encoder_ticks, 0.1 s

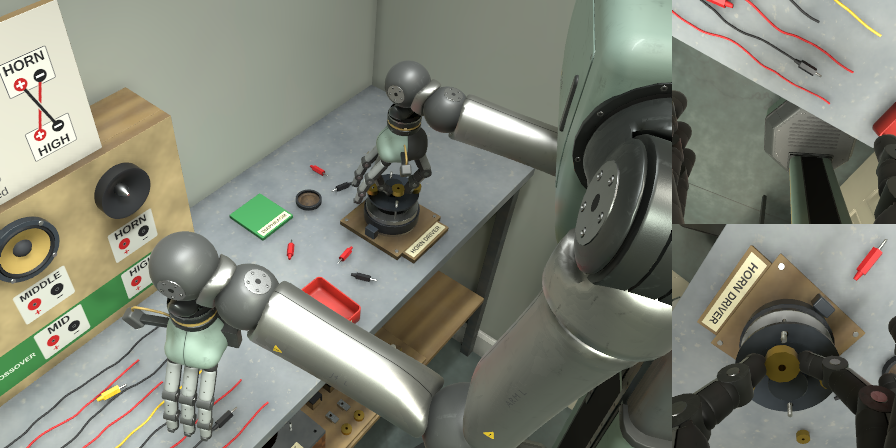R joints -19 -1 11 121 11 -103 -41, 335 -320 134, -1 -1 -100, 95 32 -1, 19, tips 0 -21 144, 23 78 145, 0 16 146, -23 78 145. L joints 10 3 -10 104 11 -114 90, 501 194 201, 0 0 -100, 0 -100 0, 126, tips 0 76 145, 23 -74 147, 0 -74 147, -23 -74 147. Torso joints 923. Base. Camera 226 616 1001, 17 -67 -72, -97 -25 1
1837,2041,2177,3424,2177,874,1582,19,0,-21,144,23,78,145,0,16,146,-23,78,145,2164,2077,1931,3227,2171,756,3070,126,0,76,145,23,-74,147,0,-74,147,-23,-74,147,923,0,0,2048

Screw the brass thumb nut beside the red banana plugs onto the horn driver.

1832,2038,2171,3424,2178,885,1587,5,0,-12,141,23,78,145,0,1,141,-23,78,145,2164,2077,1931,3227,2171,756,3070,126,0,76,145,23,-74,147,0,-74,147,-23,-74,147,923,0,0,2048
